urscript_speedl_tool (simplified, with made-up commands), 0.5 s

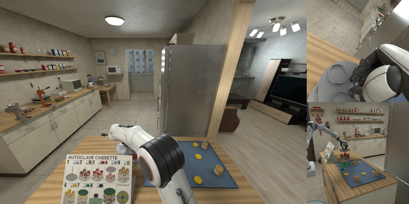R -217 635 662, 0 99 10, 16 -10 98, 10, tips 21 50 176, 34 80 178, 8 81 177, -15 61 79, -31 59 72. Base. Camera 819, 0 37 93, 100 0 0

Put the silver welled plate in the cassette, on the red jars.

speedl(in_tool([-0.002, -0.011, 0.113, 0.00, 0.00, 0.00]), a=5)
rq_move(255)
set_thumb([0.000, 0.000, 0.000])
set_index([0.000, 0.000, 0.000])
set_middle([0.000, 0.000, 0.000])
set_ring([0.000, 0.000, 0.000])
set_little([0.000, 0.000, 0.000])
set_base([0.000, 0.000, 0.000])
